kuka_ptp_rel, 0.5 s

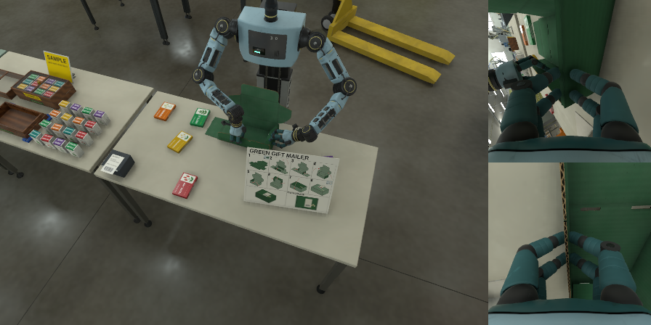R joints 42 23 -67 89 47 -88 -117, 436 -77 849, 0 0 -100, -99 11 0, 0, tips 18 -8 127, 19 4 126, -19 5 127, -19 -7 127. L joints 21 47 -47 88 108 -61 -90, 406 121 876, -6 -82 -57, 5 57 -82, 12, tips 18 8 127, 19 -20 131, -19 -20 132, -19 7 127. Torso joints 794. Base. Camera 1423 316 2190, -52 -20 -83, -29 96 -4

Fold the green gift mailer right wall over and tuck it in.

R: PTP_REL {A1 -0.01, A2 0.01, A3 -0.01, A4 0.09, A5 -0.01, A6 -0.03, A7 0.06}
L: PTP_REL {A1 0.06, A2 0.05, A3 -0.04, A4 0.16, A5 -0.10, A6 0.01, A7 0.28}
L: GRIP(0.0)
L: SET_thumb({thumb_x 0.0, thumb_y -1.3, thumb_z -0.9})
L: SET_index({index_x 0.0, index_y 3.3, index_z -3.2})
L: SET_middle({middle_x 0.0, middle_y 3.9, middle_z -2.3})
L: SET_ring({ring_x 0.0, ring_y -1.5, ring_z -0.7})
